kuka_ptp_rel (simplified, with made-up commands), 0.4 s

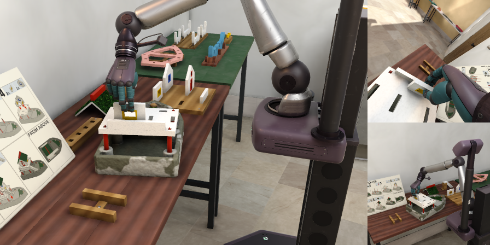R joints 7 34 37 85 20 60 -86, 489 263 195, -2 0 -100, -18 98 1, 6, tips 15 35 124, 24 55 125, 6 57 125, -10 43 56, -22 42 51. Torso joints 646. Camera 50 1208 635, 25 -87 -43, -96 -29 1

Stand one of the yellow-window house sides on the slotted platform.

PTP_REL {A1 0.06, A2 0.50, A3 -0.03, A4 0.60, A5 -0.07, A6 -0.88, A7 -0.49}
GRIP(0.0)
SET_thumb({thumb_x -0.9, thumb_y 0.4, thumb_z -0.2})
SET_index({index_x 0.7, index_y 0.2, index_z -0.2})
SET_middle({middle_x -0.3, middle_y -1.0, middle_z -1.0})
